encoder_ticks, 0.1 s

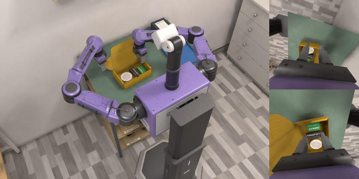R joints 86 33 93 94 -58 -110 4, 518 -100 135, 0 0 -100, -100 -4 0, 45. L joints 104 42 82 94 -43 -108 -2, 532 169 216, 0 -5 -100, 100 4 0, 34. Torso joints 743. Base. Camera -555 497 1475, 53 -26 -81, -51 -86 -6
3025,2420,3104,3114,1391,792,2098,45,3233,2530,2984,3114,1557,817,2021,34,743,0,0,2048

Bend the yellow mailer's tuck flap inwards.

3121,2401,3108,3091,1528,710,2143,35,3197,2532,3022,3054,1574,862,1946,35,744,0,0,2048
